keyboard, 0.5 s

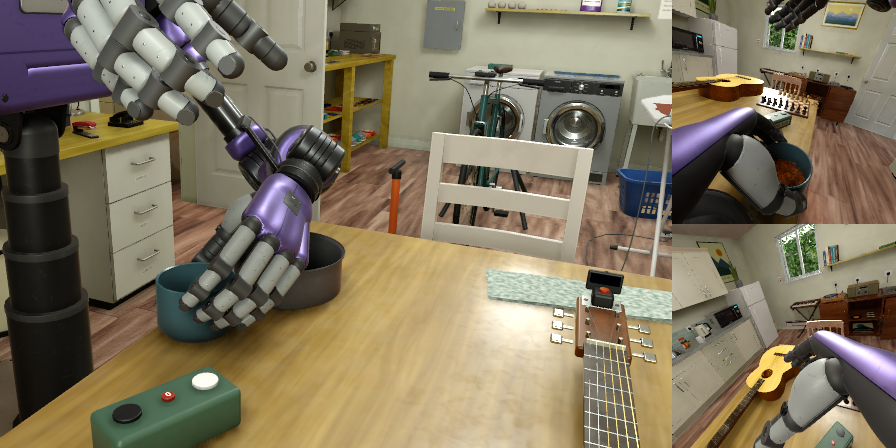R -89 46 644, 77 62 -11, -14 0 -99, 168, tips 26 -19 216, 37 182 218, 7 183 219, -22 184 213, -49 181 180. L -206 417 893, -68 68 -27, -28 10 96, 114, tips 26 -11 218, 37 -151 220, 7 -151 219, -22 -146 213, -48 -149 191. Camera 488, 1 32 95, 100 -4 0

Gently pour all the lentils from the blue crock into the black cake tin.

L> d12 r70 w10 q2 x15
